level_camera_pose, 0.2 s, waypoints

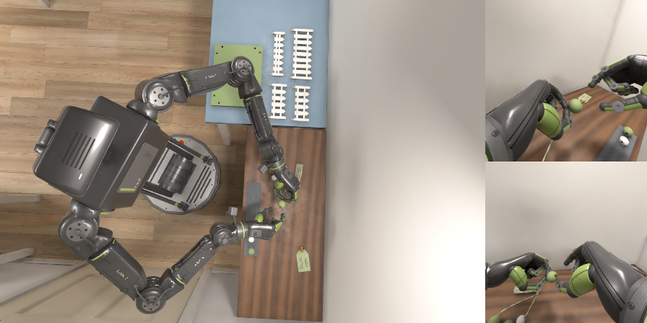R 124 1064 -75, 54 68 50, 83 -36 -43, 21, tips 15 22 124, 15 72 126, 6 43 74, -10 41 66, -21 39 60. L 164 1119 -33, -12 63 -77, -89 27 36, 0, tips 18 -38 106, 19 -51 108, 7 -45 63, -10 -43 56, -22 -42 51. Base. Camera 1263, 0 99 11, 100 0 0
R531766231554568550583464457021t500500500i500500500m500500500r500500500l500500500 L541780242488563423411527536000t500500500i500500500m500500500r500500500l500500500 B500500500

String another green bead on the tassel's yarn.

R531770229551566555586467460014t500507500i500494500 L540782240489563423411528536000t500492497i503510492m500501501l501501500
